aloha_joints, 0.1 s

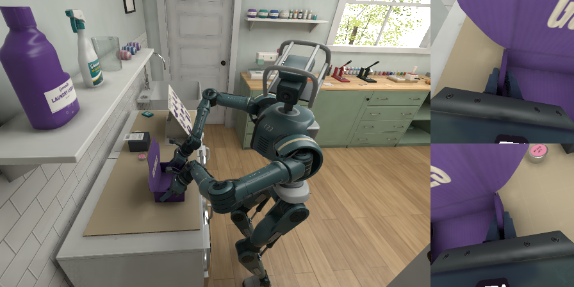R joints 94 27 -121 101 39 -58 100, 567 -106 900, 67 1 -74, 0 -100 -1, 9. L joints 83 25 -108 98 31 -73 87, 570 106 895, 71 13 -69, 0 -98 -19, 18. Torso joints 411. Base. Camera 416 828 1671, -9 -83 -55, -100 8 4
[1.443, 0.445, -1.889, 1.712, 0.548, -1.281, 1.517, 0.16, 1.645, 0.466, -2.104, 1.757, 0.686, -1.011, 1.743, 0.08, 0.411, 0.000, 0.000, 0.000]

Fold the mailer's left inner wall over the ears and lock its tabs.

[1.407, 0.424, -1.908, 1.666, 0.516, -1.259, 1.527, 0.14, 1.636, 0.464, -2.106, 1.747, 0.686, -1.004, 1.745, 0.00, 0.410, 0.000, 0.000, -0.001]
